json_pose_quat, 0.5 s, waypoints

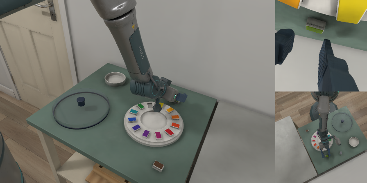R 542 -547 826, 70 -43 -57, 52 85 0, 43. Base. Camera -150 -476 1336, 79 9 -60, 14 -99 4
{"arm": {"position": [0.542, -0.547, 0.826], "rotation": [0.444, 0.240, 0.854, -0.125], "gripper": 0.043}, "base": [0.000, 0.000, 0.000]}

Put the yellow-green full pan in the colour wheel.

{"arm": {"position": [0.548, -0.555, 0.805], "rotation": [0.446, 0.240, 0.853, -0.125], "gripper": 0.023}}
